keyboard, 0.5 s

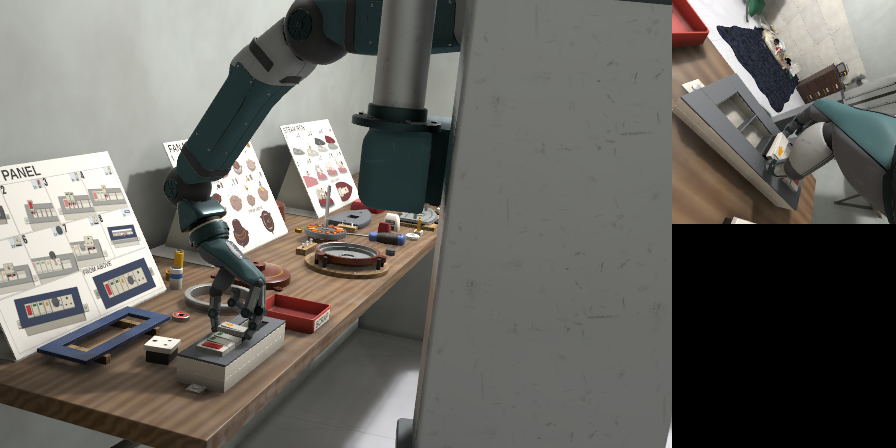R -121 441 1156, -8 97 -23, 95 0 -31, 25, tips 15 19 124, 15 74 125, 6 45 62. Base. Camera 504, 2 22 98, 100 -10 0

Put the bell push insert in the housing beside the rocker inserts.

> z11 thumb -2 -19 2 index 0 18 2 middle 0 -1 5
